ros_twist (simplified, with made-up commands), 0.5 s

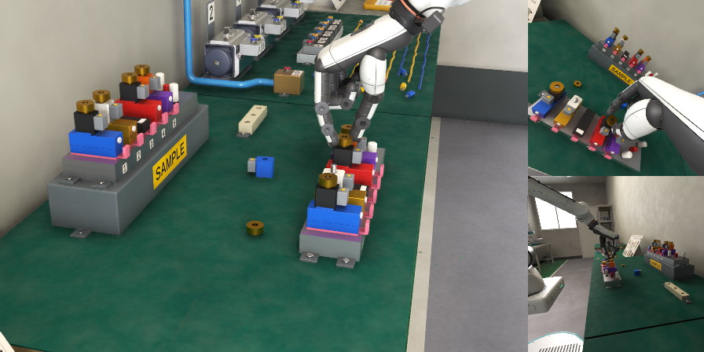R 504 117 122, 0 1 -100, 100 2 0, 0, tips 8 51 177, 36 83 179, 9 63 98, -14 59 88, -31 57 80. Base. Camera 350 1157 517, 24 -88 -41, -96 -27 2

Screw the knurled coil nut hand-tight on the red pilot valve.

twist: {linear: {x: 0.000, y: 0.000, z: 0.000}, angular: {x: 0.00, y: 0.00, z: 0.00}}
gripper: {position: 0.000}
thumb: {thumb_x: 0.017, thumb_y: -0.001, thumb_z: -0.005}
index: {index_x: -0.014, index_y: 0.004, index_z: 0.000}
middle: {middle_x: 0.000, middle_y: 0.000, middle_z: 0.000}
ring: {ring_x: 0.000, ring_y: 0.000, ring_z: 0.000}
little: {little_x: 0.000, little_y: 0.000, little_z: 0.000}
cmd_vel: {linear: {x: 0.000, y: 0.000}, angular: {z: 0.000}}
